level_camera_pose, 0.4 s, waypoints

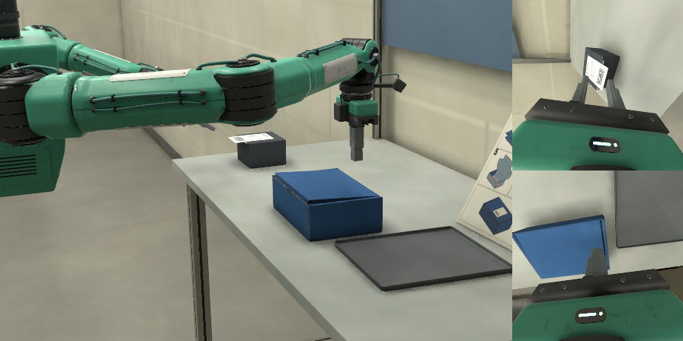R 198 430 1660, 0 100 0, 30 0 -95, 0. L -129 458 2198, 79 55 27, -52 83 -18, 35. Base. Camera 602, -1 27 96, 100 3 0
R549607665500600500530500405000 L468614800579555527448583482035 B500500500

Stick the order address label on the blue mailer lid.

R550608665500600500530500405000 L466615804580553528449584483035
